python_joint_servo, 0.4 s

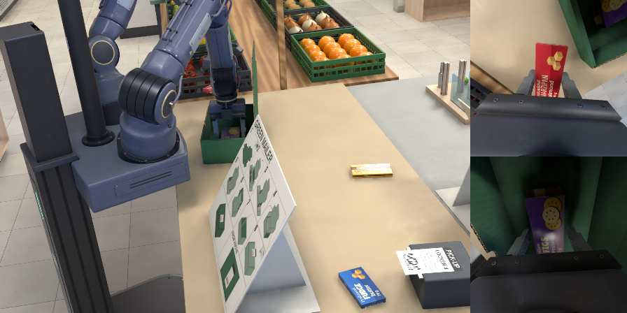R joints -36 69 -4 96 -26 29 0, 399 62 27, 0 0 -100, 85 -52 0, 72. L joints 6 42 -3 99 -29 40 -53, 479 262 108, 0 0 -100, -92 -39 0, 49. Torso joints 572. Base. Camera -353 -1468 859, 39 79 -47, 87 -48 -9
right.servo_j([-0.629, 1.196, -0.076, 1.673, -0.458, 0.514, 0.000])
right.gripper.move(0.072)
left.servo_j([0.103, 0.726, -0.054, 1.734, -0.498, 0.690, -0.920])
left.gripper.move(0.049)
torso.move(0.572)
base.move(0.000, 0.000, 0.000)

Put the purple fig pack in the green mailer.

right.servo_j([-0.640, 1.074, -0.047, 1.705, -0.437, 0.609, -0.017])
left.servo_j([0.102, 0.725, -0.054, 1.736, -0.498, 0.690, -0.919])
left.gripper.move(0.043)
